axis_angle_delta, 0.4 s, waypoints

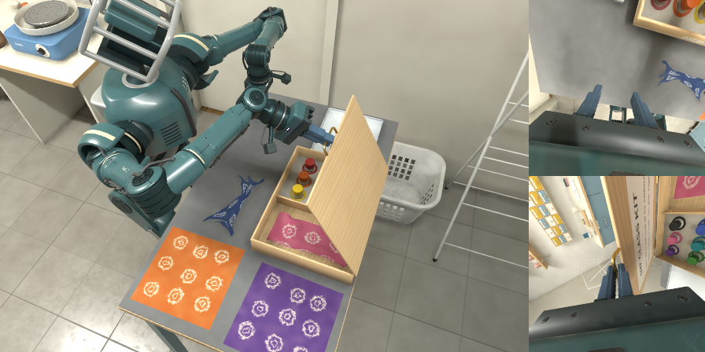R 569 -17 360, 85 20 -49, -50 1 -87, 6. L 291 202 185, -1 1 -100, 0 -100 -1, 52. Base. Camera 712 -679 1091, -27 55 -79, 92 38 -5

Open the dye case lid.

right position: 6.6 -0.2 2.8; rotation: -0.08 -1.00 -0.01 3.0; gripper: 0.7
left position: 0.0 0.0 0.0
base: 0.0 0.0 0.0
